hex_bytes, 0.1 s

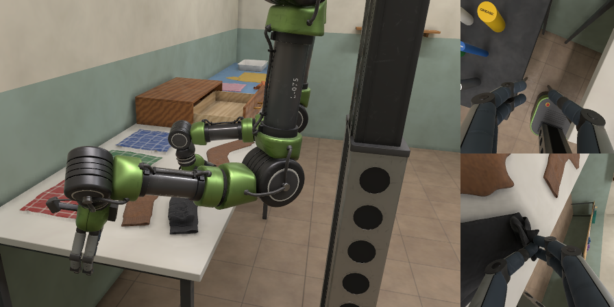R -45 593 1253, 58 60 55, 43 -80 42, 0, tips 0 -7 145, 12 3 147, -12 3 147. L -271 492 645, -21 98 -1, -3 0 100, 34, tips 0 26 145, 12 -25 147, -12 -25 147. Base. Camera 642, 1 37 93, 100 -3 0

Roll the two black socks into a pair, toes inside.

8087D17EF7AE7FC800FFF800800800800800800800800800800800800800800800BAE800800800800800800800800800800800800
